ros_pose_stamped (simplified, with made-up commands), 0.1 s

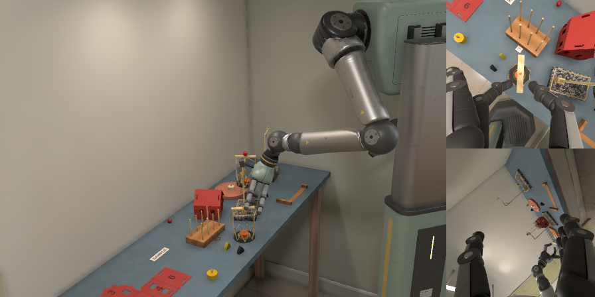R 313 -65 268, 56 75 -34, -61 10 -79, 126, tips 0 -75 145, 23 74 147, 0 74 147, -23 74 147. L 159 496 160, 10 44 -89, 98 -21 1, 26, tips 0 23 145, 23 -98 133, 0 -21 146, -23 -102 130. Base. Camera -1167 870 871, 91 -20 -35, -23 -97 -5
right_pose: {position: {x: 0.3125, y: -0.0654, z: 0.2684}, orientation: {x: -0.669, y: 0.470, z: -0.016, w: 0.575}}
right_gripper: {position: 0.1261}
right_thumb: {thumb_x: 0.0000, thumb_y: -0.0753, thumb_z: 0.1451}
right_index: {index_x: 0.0230, index_y: 0.0737, index_z: 0.1467}
right_middle: {middle_x: 0.0000, middle_y: 0.0737, middle_z: 0.1467}
right_ring: {ring_x: -0.0230, ring_y: 0.0737, ring_z: 0.1467}
left_pose: {position: {x: 0.1593, y: 0.4964, z: 0.1600}, orientation: {x: -0.758, y: -0.610, z: -0.183, w: 0.144}}
left_gripper: {position: 0.0265}
left_thumb: {thumb_x: 0.0000, thumb_y: 0.0229, thumb_z: 0.1450}
left_index: {index_x: 0.0230, index_y: -0.0978, index_z: 0.1333}
left_middle: {middle_x: 0.0000, middle_y: -0.0213, middle_z: 0.1464}
left_ring: {ring_x: -0.0230, ring_y: -0.1023, ring_z: 0.1295}
base: {forward: 0.0000, left: 0.0000, turn_left: 0.000}

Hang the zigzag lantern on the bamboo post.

right_pose: {position: {x: 0.3127, y: -0.0648, z: 0.2684}, orientation: {x: -0.670, y: 0.470, z: -0.016, w: 0.575}}
right_ring: {ring_x: -0.0230, ring_y: 0.0736, ring_z: 0.1468}
left_pose: {position: {x: 0.1591, y: 0.5003, z: 0.1467}, orientation: {x: -0.752, y: -0.616, z: -0.182, w: 0.148}}
left_thumb: {thumb_x: 0.0000, thumb_y: 0.0225, thumb_z: 0.1449}
left_index: {index_x: 0.0230, index_y: -0.1018, index_z: 0.1295}
left_middle: {middle_x: 0.0000, middle_y: -0.0209, middle_z: 0.1464}
left_ring: {ring_x: -0.0230, ring_y: -0.1022, ring_z: 0.1298}
base: {forward: 0.0000, left: 0.0003, turn_left: 0.000}
